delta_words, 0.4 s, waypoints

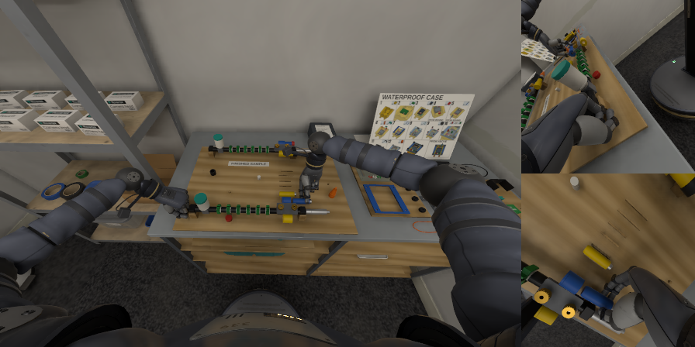R 170 567 346, -2 62 -79, 1 79 62, 17, tips 15 32 124, 24 63 125, 6 64 125, -10 42 56, -22 42 51. L -297 615 313, 0 100 0, -100 0 2, 0, tips 35 -65 102, 20 -42 64, 6 -41 63, -10 -37 59, -22 -37 55. Base. Head 2 50. Camera 631, 0 77 64, 100 0 0

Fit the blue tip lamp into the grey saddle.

R left 7 up 1 cw 1 tipright 2 close 15t502516495i499492497m500493497r500500500l500500500 L right 0 tipaway 0t500499500i500501500m500500500r500500500l501500500 E501500
